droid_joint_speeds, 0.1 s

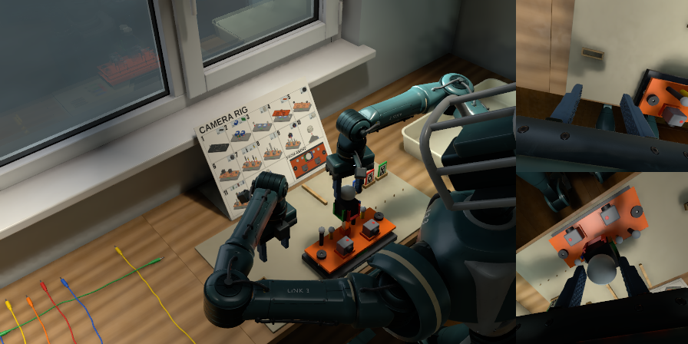R joints 105 16 -89 99 -75 92 -80, 396 2 213, 0 0 -100, 28 96 0, 49. L joints 103 59 -98 117 98 -90 -122, 402 242 160, 0 0 -100, 0 -100 0, 58. Torso joints 300. Base. Camera -318 773 1188, 62 -43 -65, -61 -79 -5

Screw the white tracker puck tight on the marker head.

[-0.16, -0.04, 0.16, -0.04, -0.12, 0.15, -2.12, 0.55, 0.00, 0.00, 0.00, -0.01, 0.00, 0.00, 0.00, 0.48, -0.001, 0.000, 0.000, 0.00]
